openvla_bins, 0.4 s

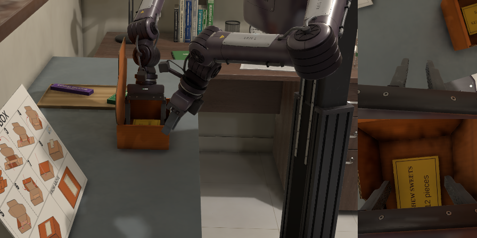R -103 15 1756, -2 100 5, -100 -2 0, 94. L -24 21 1512, -42 76 50, 38 -35 86, 30. Base. Camera 739, 2 -92 -39

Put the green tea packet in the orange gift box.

135 79 121 128 128 128 218 128 128 128 128 128 128 70 128 128 128
